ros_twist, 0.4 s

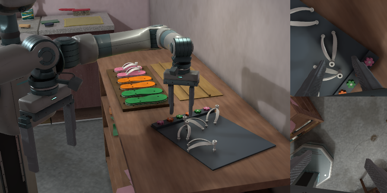R 474 -291 250, 0 0 -100, 0 -100 0, 128. L 516 368 98, -1 0 -100, -97 -24 1, 63. Base. Camera 1112 -925 753, -47 80 -38, 87 49 -3

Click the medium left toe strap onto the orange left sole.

right_twist: {linear: {x: 0.000, y: -0.001, z: 0.000}, angular: {x: 0.00, y: 0.00, z: 0.00}}
right_gripper: {position: 0.128}
left_twist: {linear: {x: 0.046, y: -0.042, z: -0.038}, angular: {x: 0.00, y: 0.00, z: 0.00}}
left_gripper: {position: 0.063}
cmd_vel: {linear: {x: 0.000, y: 0.000}, angular: {z: 0.000}}
